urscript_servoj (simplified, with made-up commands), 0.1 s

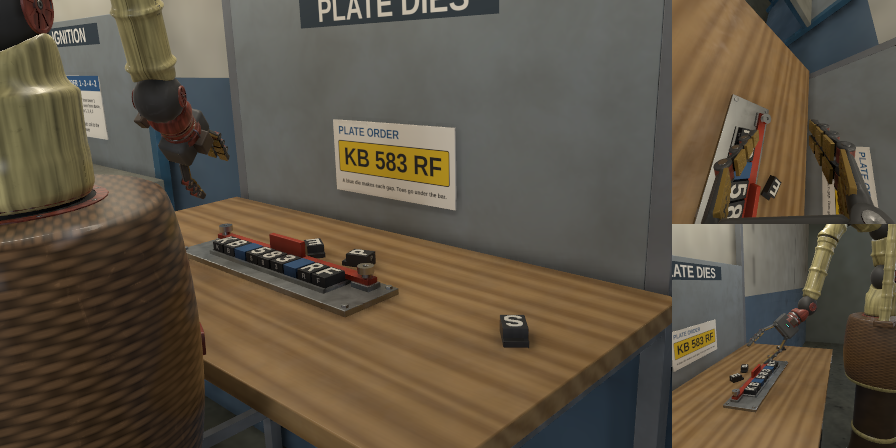R joints -63 12 58 91 0 -34 109, 336 597 192, 36 71 -61, 55 37 75, 80. Torso joints 415. Base. Camera 102 -738 440, 34 90 -27, 93 -37 -6
servoj([-1.0964, 0.2157, 1.0116, 1.5852, -0.0051, -0.5922, 1.9032])
rq_move(100)
set_torso([0.415])
set_base([0.000, 0.000, 0.0000])

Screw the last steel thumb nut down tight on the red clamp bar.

halt
